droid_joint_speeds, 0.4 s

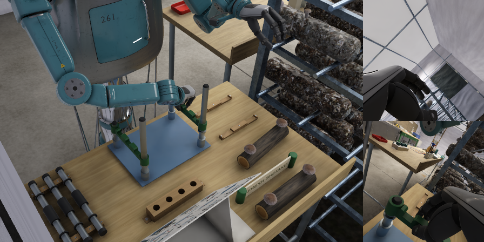R joints 44 5 -82 76 78 -47 -35, 282 135 118, -22 11 -97, -5 99 13, 10, tips 16 33 124, 23 59 125, 6 58 125. L joints 16 29 -9 133 -3 -54 32, 526 255 481, 82 0 -57, -57 0 -82, 33, tips 15 -23 124, 24 -71 126, 7 -70 125. Torso joints 458. Base. Camera 1066 -538 1066, -54 46 -70, 62 78 3

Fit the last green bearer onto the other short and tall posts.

[-0.03, -0.02, 0.00, -0.06, 0.01, 0.02, -0.06, 1.00, 0.000, 0.000, 0.000, 0.000, 0.000, 0.000, 0.000, 0.000, 0.000, 0.00, 0.00, 0.00, 0.00, 0.00, 0.00, 0.00, 0.66, 0.000, 0.000, 0.000, 0.000, 0.000, 0.000, 0.000, 0.000, 0.000, 0.000, 0.000, 0.000, 0.000]
